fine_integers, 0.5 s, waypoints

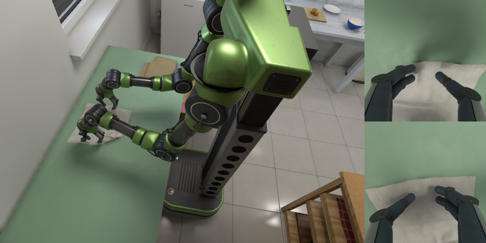R 592 -118 185, -2 0 -100, -100 3 2, 39, tips 0 -29 146, 12 27 147, -12 27 147. L 592 109 185, -2 -1 -100, 100 4 -2, 39, tips 0 29 145, 12 -27 147, -12 -27 146. Base. Camera 147 617 1190, 1 -58 -82, -98 -15 9
59179,-11820,18454,21782,-22427,-304,3894,0,-2879,14551,1152,2711,14678,-1151,2740,14656,59151,10918,18503,-21689,-22597,326,3920,0,2899,14542,1151,-2729,14658,-1151,-2731,14647,0,0,0

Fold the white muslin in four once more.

60010,-12329,15689,21938,-22258,-202,3957,0,-2927,14548,1151,2779,14673,-1151,2796,14651,60248,10561,15719,-21871,-22376,337,3985,0,2953,14540,1152,-2785,14653,-1152,-2787,14642,-6,7,3
